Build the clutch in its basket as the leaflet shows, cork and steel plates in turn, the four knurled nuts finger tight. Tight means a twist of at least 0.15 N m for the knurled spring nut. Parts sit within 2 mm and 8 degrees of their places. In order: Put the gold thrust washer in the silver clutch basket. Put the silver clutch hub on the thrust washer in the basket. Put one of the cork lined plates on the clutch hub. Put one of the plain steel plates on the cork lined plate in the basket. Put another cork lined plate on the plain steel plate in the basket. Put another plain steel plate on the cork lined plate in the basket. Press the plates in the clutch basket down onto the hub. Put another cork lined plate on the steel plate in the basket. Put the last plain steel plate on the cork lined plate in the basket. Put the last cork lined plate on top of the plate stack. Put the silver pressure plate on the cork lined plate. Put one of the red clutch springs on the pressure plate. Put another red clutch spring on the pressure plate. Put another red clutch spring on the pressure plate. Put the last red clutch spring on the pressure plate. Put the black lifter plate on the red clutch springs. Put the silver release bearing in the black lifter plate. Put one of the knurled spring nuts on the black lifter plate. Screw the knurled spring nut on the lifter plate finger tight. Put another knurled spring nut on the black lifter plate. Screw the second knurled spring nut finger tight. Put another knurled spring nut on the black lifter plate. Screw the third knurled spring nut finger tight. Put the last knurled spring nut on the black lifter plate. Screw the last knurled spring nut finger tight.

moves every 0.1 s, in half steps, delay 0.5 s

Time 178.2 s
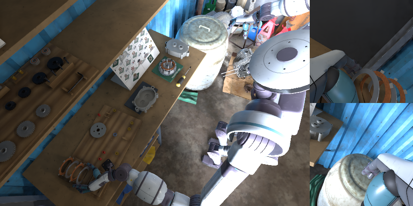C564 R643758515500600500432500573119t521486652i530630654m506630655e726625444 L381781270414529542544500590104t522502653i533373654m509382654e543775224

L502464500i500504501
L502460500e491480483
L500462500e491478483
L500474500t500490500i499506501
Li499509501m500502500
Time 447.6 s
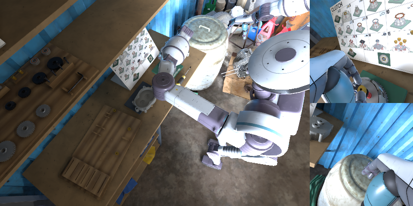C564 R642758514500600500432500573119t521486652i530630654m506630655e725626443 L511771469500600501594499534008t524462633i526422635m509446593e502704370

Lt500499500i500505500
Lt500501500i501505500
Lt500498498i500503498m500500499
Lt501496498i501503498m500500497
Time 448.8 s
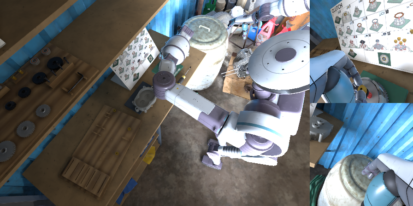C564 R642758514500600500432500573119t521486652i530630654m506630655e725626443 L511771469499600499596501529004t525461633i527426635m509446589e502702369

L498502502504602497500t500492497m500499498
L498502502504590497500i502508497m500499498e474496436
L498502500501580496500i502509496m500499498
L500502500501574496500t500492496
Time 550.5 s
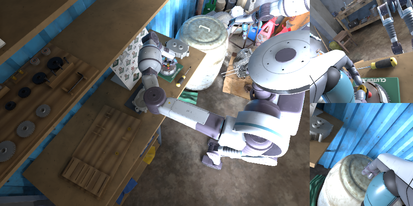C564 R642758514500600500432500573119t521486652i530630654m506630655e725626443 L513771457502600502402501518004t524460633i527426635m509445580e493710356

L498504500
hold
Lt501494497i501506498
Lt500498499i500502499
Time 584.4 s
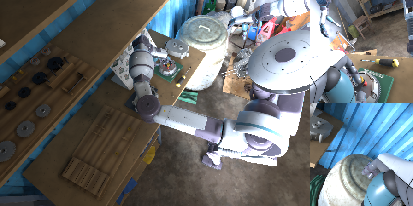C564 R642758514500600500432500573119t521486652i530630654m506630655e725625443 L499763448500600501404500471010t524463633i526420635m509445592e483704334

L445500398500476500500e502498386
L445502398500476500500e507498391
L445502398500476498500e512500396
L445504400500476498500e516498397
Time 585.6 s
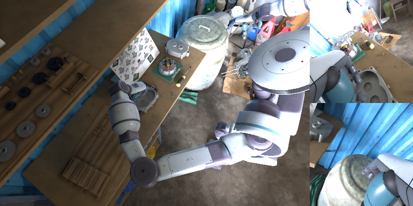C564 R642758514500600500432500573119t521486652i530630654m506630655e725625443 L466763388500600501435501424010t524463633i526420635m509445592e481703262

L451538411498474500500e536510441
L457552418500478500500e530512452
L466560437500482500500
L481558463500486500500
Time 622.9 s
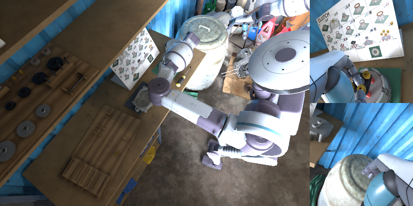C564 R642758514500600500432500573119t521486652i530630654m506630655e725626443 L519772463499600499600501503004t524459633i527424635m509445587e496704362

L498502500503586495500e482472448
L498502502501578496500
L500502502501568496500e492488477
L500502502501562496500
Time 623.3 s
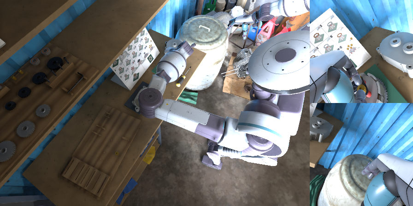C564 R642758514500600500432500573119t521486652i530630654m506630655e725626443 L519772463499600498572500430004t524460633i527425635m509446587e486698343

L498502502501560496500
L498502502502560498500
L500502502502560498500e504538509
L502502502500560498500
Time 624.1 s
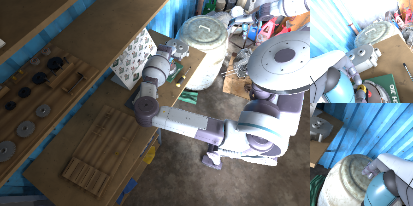C564 R642758514500600500432500573119t521486652i530630654m506630655e724625443 L518772464499600501466501406004t524459633i526424635m509446587e481696331

L502504502498600500500i501505498m500500497
L504504501498608500500e562506617
L506504501496612501500t501494497i501507497m500500497
L504504501496612503500e579482622
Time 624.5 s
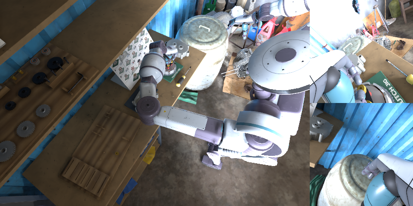C564 R642758514500600500432500573119t521486652i530630654m506630655e725626443 L519771464500600501428501431004t524459633i527424635m509446587e483705336

L504504499496612503500t501493497i501508497m500499497
L504504497497604505500e572474593
L504504497497584505500
L502502498497558505500t501492497m500500498
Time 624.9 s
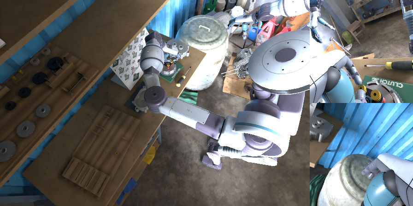C564 R642758514500600500432500573119t521486652i530630654m506630655e725626443 L519771465502600502400502497003t524459633i527424635m509445584e492711354

L500502500496530503500
hold
hold
hold
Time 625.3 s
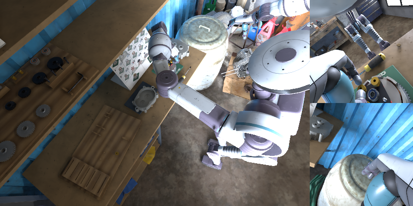C564 R642758514500600500432500573119t521486652i530630654m506630655e725626443 L520771464502600501425501566004t525459633i527425635m509445581e507708375

Lt500494498i501505498
Lt500498499i500502499
Lt500501500i500499500
hold
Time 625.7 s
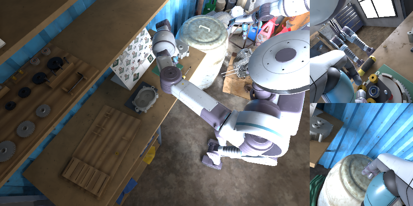C564 R642758514500600500432500573119t521486652i530630654m506630655e725626443 L520771464502600500439501580004t525460633i527425635m509445579e512706380

Lt500502500i500498500
L500502500
Lt500502500i500498500
hold
L498498500500494500500m500500501
L498496500500474500500m500501506
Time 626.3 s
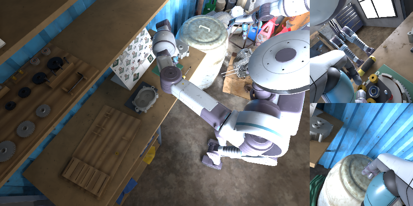C564 R642758514500600500432500573119t521486652i530630654m506630655e725626443 L520771464501600500439501580005t525460633i527425635m509445579e512706380

L498494500500450502500i500499500m500500507e470502471
L496496499500422500500t499500500m500500507
L496496499500400500500m500500507e434518418
L494498499502388498500m500500506e422518398
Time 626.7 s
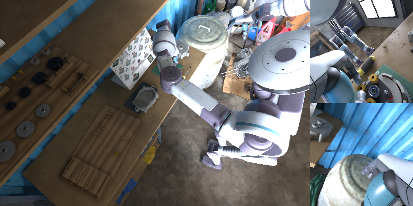C564 R642758514500600500432500573119t521486652i530630654m506630655e725626443 L520772464501600499439501579008t525462633i527423635m509445579e512706381

L496498499504386497500m500500505
L495500497504386497500e425512378
L498498498504390497500
L498496498504398497500e448480394
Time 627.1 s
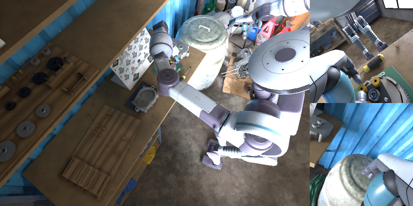C564 R642758514500600500432500573119t521486652i530630654m506630655e725625443 L520771465500600499422500562009t525463633i527422635m509445585e507707375

L499500496504408497500
L498498498506418497500e469452428
L500500498506430499500
L499498496504438499500
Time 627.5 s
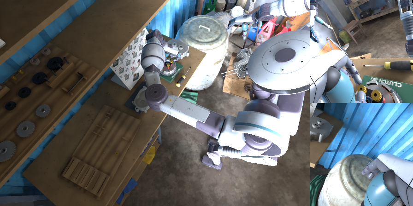C564 R642758514500600500432500573119t521486652i530630654m506630655e725626443 L519771465499600499402499479009t524463633i527421635m509445592e492710354

L501498496502440500500
L500500498502442500500
L502500498502444500500e499464492
L502502498500444502500e496512491
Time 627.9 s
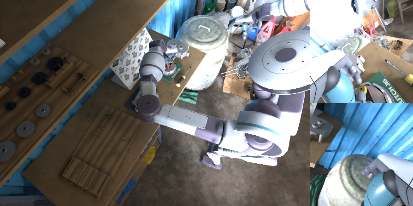C564 R642758514500600500432500573119t521486652i530630654m506630655e726626443 L519771464500600499437499423009t524463633i527421635m509445593e484703337

L499502496500444502500e497552494
L500500498500432502500e500592498
L499500496500416502500e507596515
L502502498500402502500
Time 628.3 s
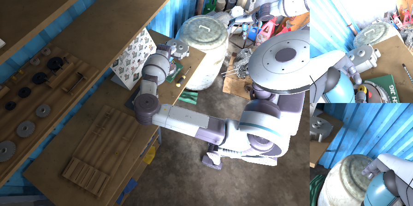C564 R642758514500600500432500573119t521486652i530630654m506630655e726626443 L518771464500600500475500403009t524463633i527421635m509445593e482690332

L500498500501392504500
L504498501499388504500e540514594
L506500499497388505500e548502607
L506500499497388505500e557496614
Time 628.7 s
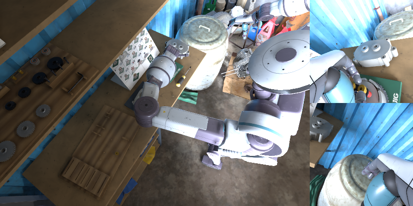C564 R642758514500600500432500573119t521486652i530630654m506630655e726626443 L519771463501600500517499402009t524463633i527421635m509445593e481698331

L506502499494386503500e561482611
L504500501494396503500e561490599
L504502501495418505500
L504506499496446503500e535510546
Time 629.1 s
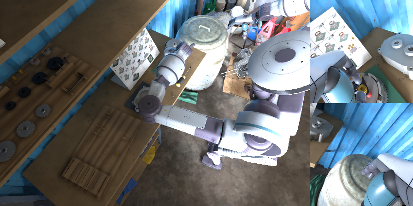C564 R642758514500600500432500573119t521486652i530630654m506630655e725626443 L518771463502600501579499439009t524463633i527421635m509445593e486709342

L502504498496474503500
hold
hold
hold
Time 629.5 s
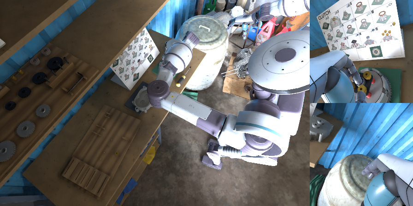C564 R642758514500600500432500573119t521486652i530630654m506630655e725626443 L519771463501600501599499513009t524463633i527421635m509445593e497708362

Lt500497500i500503500
Lt500495500i500505500
hold
L500500500t500497500i500505500
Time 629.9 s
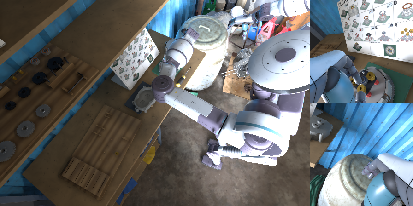C564 R642758514500600500432500573119t521486652i530630654m506630655e725626443 L519772463500600500593501537009t524463633i527421635m509445593e502709368

Lt500500499i500501499
Lt501499498i501503498m500500498
L500502500500510500500t501497498i501504498m500500496
L500502502500532500500
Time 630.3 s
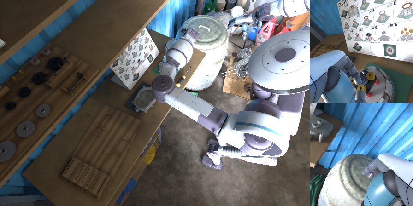C564 R642758514500600500432500573119t521486652i530630654m506630655e725626443 L519772463499600499593501537004t524459633i526424635m509445593e502709368

L498500502500560500500m500500497e466470457
L496502501502586498500t500496499m500500497
L496502501502604498500i501505498m500500497e444460415
L496502501502612498500t501495499i501506498m500500497
L496502501502614498500m500500497e447474398
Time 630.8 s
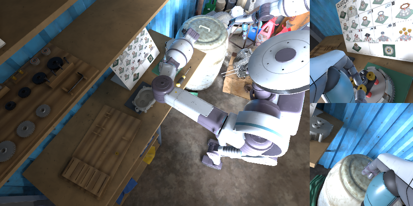C564 R642758514500600500432500573119t521486652i530630654m506630655e725626443 L519772463499600499594501535004t524459632i527425635m509445591e501709368

L498502500502612498500t501494498i501507497
L498502502502606498500e463488411
L498502502503596495500t500493497i501508496m500500498e476484433
L500502502501586496500e483470452
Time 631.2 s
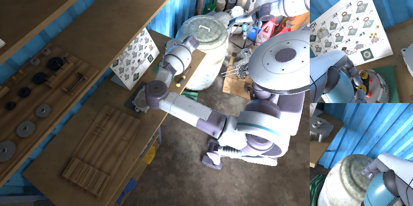C564 R642758514500600500432500573119t521486652i530630654m506630655e725626443 L519772463499600499595501470003t524459633i527425635m509445586e493702356

L500502502501576496500t501491497i502509496m500500497
L500502502501566496500e495490483
L500502502501560496500t501491496i502510495m500499498
L500502502502560498500
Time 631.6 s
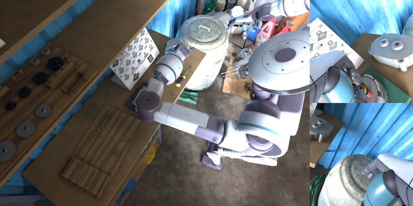C564 R642758514500600500432500573119t521486652i530630654m506630655e725626443 L519772463498600499554500416003t525459633i527425636m509445584e484697338

L502502502502560498500
L502502502502560498500e504540509
L502502502500560498500
L502502502500562498500e512548530
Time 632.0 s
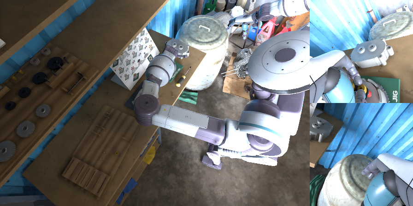C564 R642758514500600500432500573119t521486652i530630654m506630655e725626443 L518772464499600500496499400003t524459633i527425636m509445581e482692331

L502502502498572498500
L502502502498582500500i502511495m500500499
L504502501498592500500e539536582
L504502501498602500500
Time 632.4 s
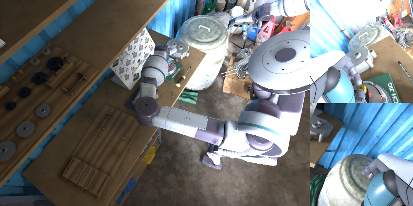C564 R642758514500600500432500573119t521486652i530630654m506630655e726626443 L519772464500600501455501411004t524459633i527425636m509444580e482698332

L504502501498608500500e562502617
L504504501498612500500
L504502499496614503500e581482619
L504502499496614503500e583474609
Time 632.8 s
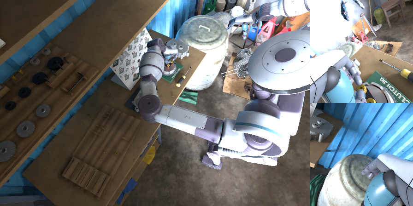C564 R642758514500600500432500573119t521486652i530630654m506630655e725626443 L519772465500600501416501446004t524459633i527425636m509444579e485709340

L502502500497600505500
L502502498497578505500
L500502498497550505500
L498502498497524505500
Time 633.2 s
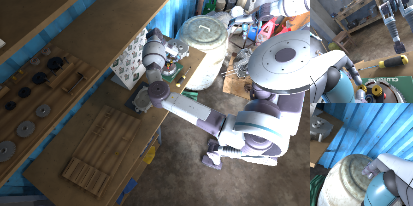C564 R642758514500600500432500573119t521486652i530630654m506630655e725626443 L520772465502600502402502521004t524459633i527425636m509444579e497711361

hold
L498502500
hold
Lt501495498i501505497
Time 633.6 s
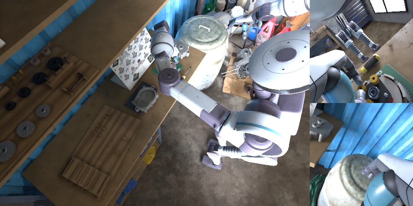C564 R642758514500600500432500573119t521486652i530630654m506630655e725626443 L520772464502600501434501576004t524459633i527426636m509444579e510707378

Lt499500500i500501500
Lt500501500i500499500
hold
Lt500502500i500498500
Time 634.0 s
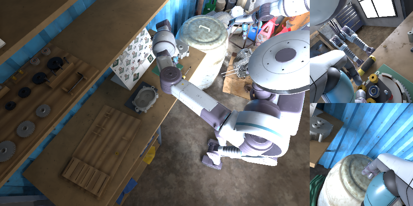C564 R642758514500600500432500573119t521486652i530630654m506630655e725626443 L520772464501600500439501579004t524459633i527426636m509444579e512706380

Lt500502500i500498500
Lt500503500i499497500
L500500500500500500500t500501500
Lm500500501
hold
L498498500500488500500m500501506e493494495
L498494500500466500500m500502509
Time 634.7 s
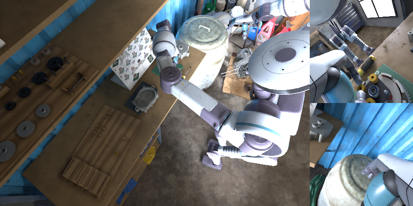C564 R642758514500600500432500573119t521486652i530630654m506630655e725626443 L520772464501600500439501579007t524461633i527424636m509444579e512707380

L496492501500438500500m500502509
L496496501500412500500m499500507e447520434
L494500499500394500500m499499504e431520411
L494500499502388498500m500499503e421514392
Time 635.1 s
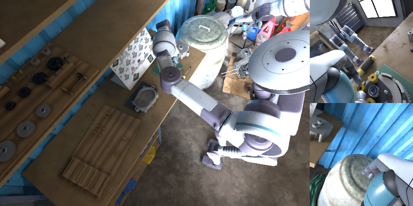C564 R642758514500600500432500573119t521486652i530630654m506630655e725626443 L520772464501600500439501579009t524462633i526422636m509444580e512707380

L496500499504386497500m500500502
L497498496504386497500e426506375
L497498496504392497500
L497498496506402497500e451478399
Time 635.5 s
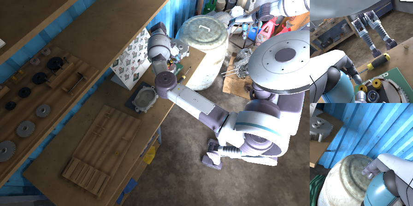C564 R642758514500600500432500573119t521486652i530630654m506630655e725626443 L520771465499600499409499541008t524462633i526422636m509446590e506708374

L500500498506412497500
L500498498506422497500e472448438
L502500498504434499500
L500498498504440499500
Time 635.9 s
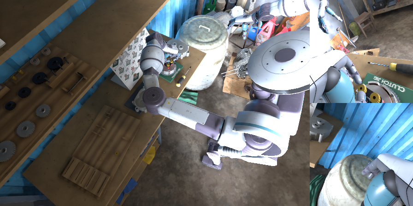C564 R642758514500600500432500573119t521486652i530630654m506630655e725626443 L519771465499600498408498462008t524462633i526422636m508446593e491709352

L500498498502442500500
L502500498502442500500e498446488
L502500498502444502500e498484490
L501502496500444502500e496516491
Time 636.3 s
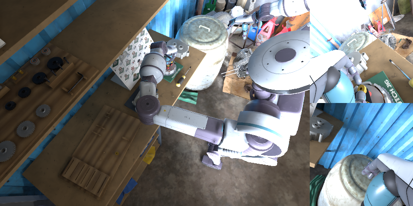C564 R642758514500600500432500573119t521486652i530630654m506630655e725626443 L519771464500600499446499416008t524462633i526422636m508446593e483702336

L498498498500442502500
L500500498500434502500
L500496500502426502500
L502500500500418502500e513506540
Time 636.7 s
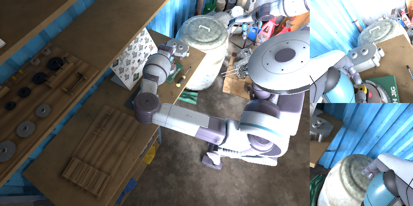C564 R642758514500600500432500573119t521486652i530630654m506630655e725625443 L518771464501600500484500401008t524462633i526422636m508446593e482689332

L504502499498406502500
L504500499498394502500e536506587
L504500499499388504500
L504498499497388505500e554516606
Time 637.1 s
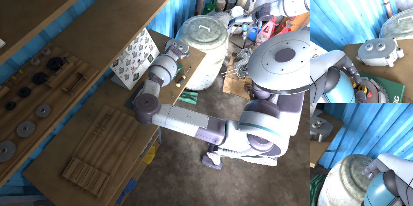C564 R642758514500600500432500573119t521486652i530630654m506630655e725625443 L518771463501600500528500404008t524462633i526422636m508446593e482692332

L506502499494388503500
L504500501494394503500e560534595
L504506499494414503500
L504506499497440505500
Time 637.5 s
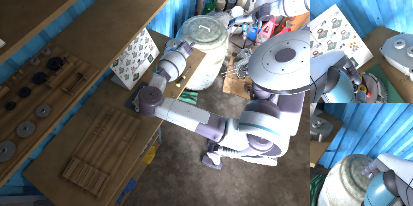C564 R642758514500600500432500573119t521486652i530630654m506630655e725626443 L519771463502600501583499444008t524462633i526422636m508446593e486694343

L504506499496468503500
hold
hold
Li500501499
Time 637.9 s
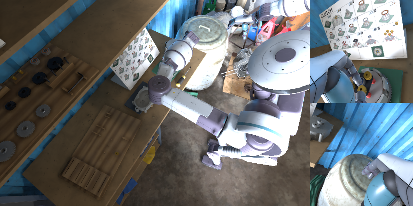C564 R642758514500600500432500573119t521486652i530630654m506630655e725626443 L519771463501600501600498509008t524462633i526422636m508446593e496700362

Lt500496501i501505500
hold
Lt500496500i500505500
L500500500t500498498i500503498
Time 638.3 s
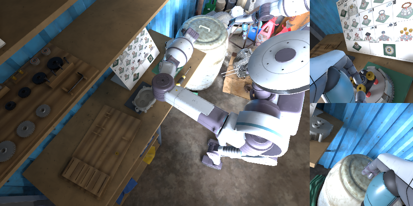C564 R642758514500600500432500573119t521486652i530630654m506630655e725626443 L519772463500600500593500537008t524462633i526422636m508446593e501705369

Lm500500498
Lt501496498i501504498m500500497
L500500500500516500500m500500496e492486491
L498500498500540500500
L496500499502570500500
